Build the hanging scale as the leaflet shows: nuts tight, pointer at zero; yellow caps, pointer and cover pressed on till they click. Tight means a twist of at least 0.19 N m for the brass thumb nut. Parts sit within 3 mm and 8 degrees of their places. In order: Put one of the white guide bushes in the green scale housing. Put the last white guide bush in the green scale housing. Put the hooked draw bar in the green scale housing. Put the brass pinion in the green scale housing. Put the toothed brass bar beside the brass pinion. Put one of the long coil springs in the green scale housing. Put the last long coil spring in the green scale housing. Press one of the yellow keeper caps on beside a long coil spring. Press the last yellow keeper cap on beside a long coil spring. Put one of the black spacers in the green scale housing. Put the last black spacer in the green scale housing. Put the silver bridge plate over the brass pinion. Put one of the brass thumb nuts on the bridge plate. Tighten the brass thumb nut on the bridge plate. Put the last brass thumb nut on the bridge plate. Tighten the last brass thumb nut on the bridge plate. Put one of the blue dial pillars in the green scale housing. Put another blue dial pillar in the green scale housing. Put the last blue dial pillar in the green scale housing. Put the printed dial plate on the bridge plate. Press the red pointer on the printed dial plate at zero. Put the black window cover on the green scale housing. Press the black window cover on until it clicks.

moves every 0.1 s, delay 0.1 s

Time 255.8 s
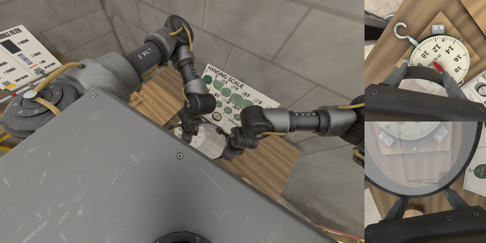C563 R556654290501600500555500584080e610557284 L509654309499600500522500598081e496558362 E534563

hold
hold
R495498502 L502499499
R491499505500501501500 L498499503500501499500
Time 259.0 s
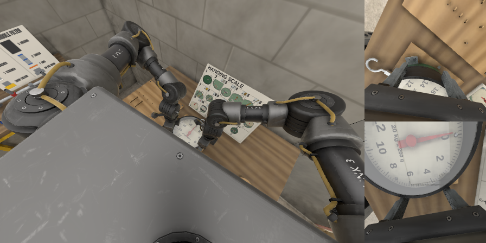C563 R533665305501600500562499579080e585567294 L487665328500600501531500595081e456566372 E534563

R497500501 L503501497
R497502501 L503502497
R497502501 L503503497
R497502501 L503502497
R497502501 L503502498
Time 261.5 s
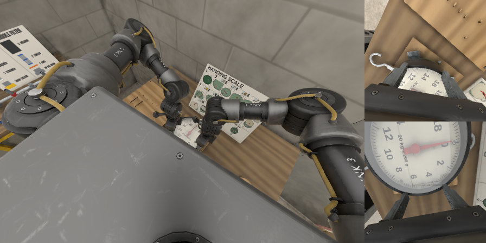C563 R530662306501600501562499578080e583566295 L490662327500600501531499595080e459564372 E534563

hold
R500501500 L500501500
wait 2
R500503500 L500503500
R500505500 L500505500
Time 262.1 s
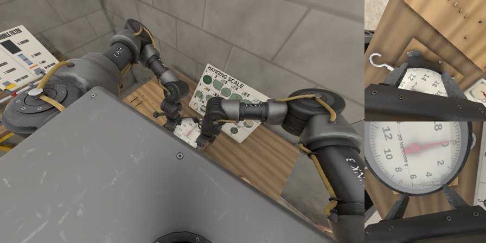C563 R530662306500600500562499578080e583566295 L490662327500600500531500595080e459564372 E534563

R500506500 L500506500
R500507500 L500507500
hold
L500507501
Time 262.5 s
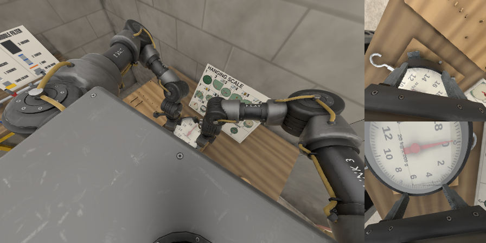C563 R530663306500600500562500578079e583567295 L490663328500600500532500595080e458565372 E534563

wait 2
R501490499e499489503 L499491501e504490502
R503474498 L497475501e505477504
R511461492 L487462504e490466507
R519461484e521464498 L476461506e473467506
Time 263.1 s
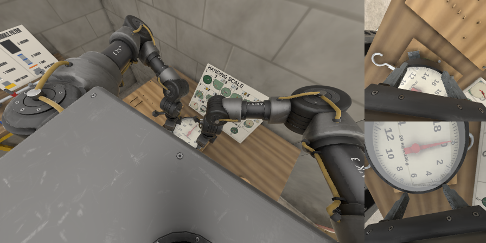C563 R531658305500600500562500578080e584562295 L490658327501600500531500595080e459560372 E534563

R521469482e521465497 L474469507e467472504
R518479485e517473496 L478479506
R510490492e510487497 L487491505
Re503496499
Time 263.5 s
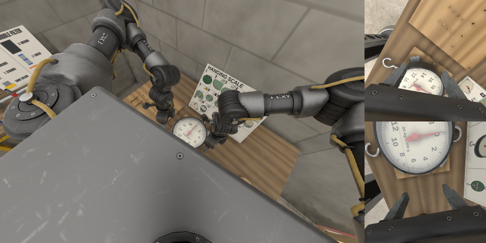C563 R538645300500600501562499578080e592550295 L481645330501600501531499595080e448549375 E534563

L500500501
hold
hold
hold
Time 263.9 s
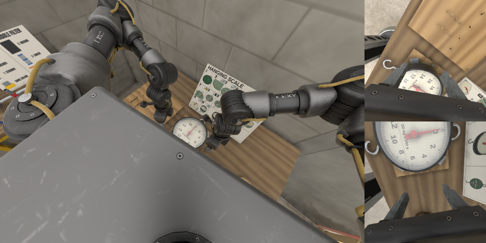C563 R539644299501600501562499578080e593548294 L479645331501600500531499595080e446549374 E534563

hold
hold
hold
hold
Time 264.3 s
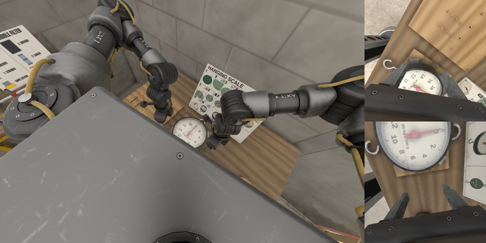C563 R539644299501600501562499578080e593548294 L480645331501600501531499595080e447549374 E534563

hold
hold
hold
hold
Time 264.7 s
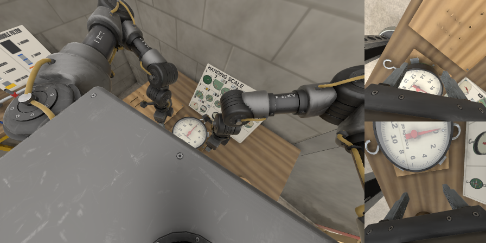C563 R539644299501600501562499578080e593548294 L480645331500600501531499595080e447549374 E534563

hold
hold
hold
hold
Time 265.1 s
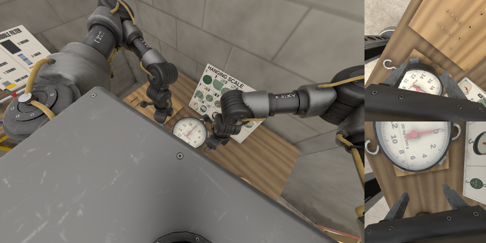C563 R539645299501600501562499578080e593548294 L480645331500600501531499595080e447549374 E534563

done
